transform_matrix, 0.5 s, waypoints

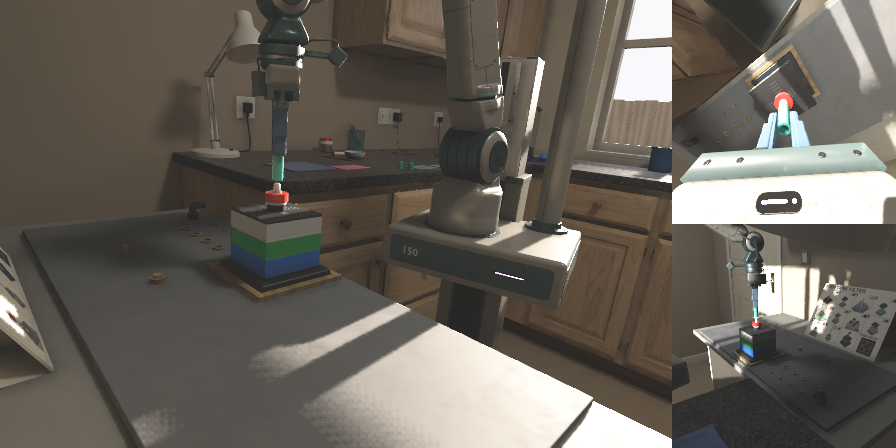R 443 -200 230, 0 0 -100, 70 72 0, 17. Camera 965 258 295, -81 -53 -26, -56 83 7
matrix: -0.716 0.698 0.000 0.443 0.698 0.716 0.000 -0.200 0.000 0.000 -1.000 0.230; gripper: 0.017

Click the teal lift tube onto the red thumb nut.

matrix: -0.716 0.698 0.000 0.443 0.698 0.716 0.000 -0.201 0.000 0.000 -1.000 0.218; gripper: 0.009
